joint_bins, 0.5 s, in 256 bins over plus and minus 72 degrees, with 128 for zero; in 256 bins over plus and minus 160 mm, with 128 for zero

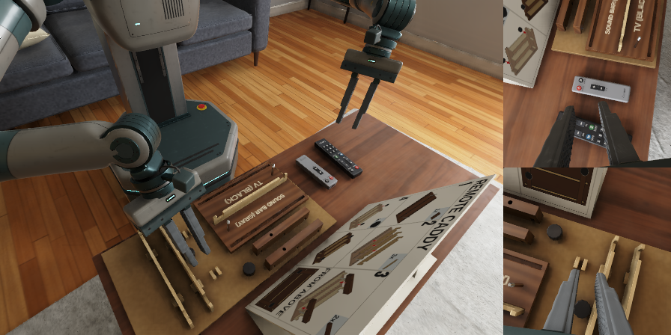R joints 59 45 -67 108 -129 79 49, 670 -230 503, 41 8 -91, 18 -98 -1, 22. L joints 72 55 -71 103 -89 73 -26, 632 257 592, 15 -40 -91, -94 -35 -1, 32. Torso joints 357. Camera 915 -307 1014, -52 44 -73, 62 79 3

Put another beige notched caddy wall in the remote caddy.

127 129 129 127 126 130 134 44 128 128 128 128 128 128 128 64 128
